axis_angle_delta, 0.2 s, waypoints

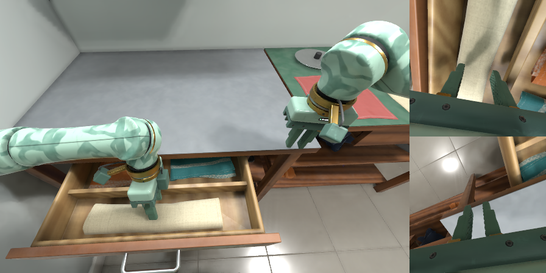R 465 -243 831, 0 0 -100, 18 98 0, 18. L 366 118 716, -33 1 -94, 94 -1 -33, 45. Base. Head -3 52. Camera 242 -4 1157, 61 -3 -79, -5 -100 0

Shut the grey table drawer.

left position: 0.5 0.1 0.8; rotation: -0.08 -1.00 0.02 1.6
base: 0.0 0.0 0.0
head: 0.1 0.0
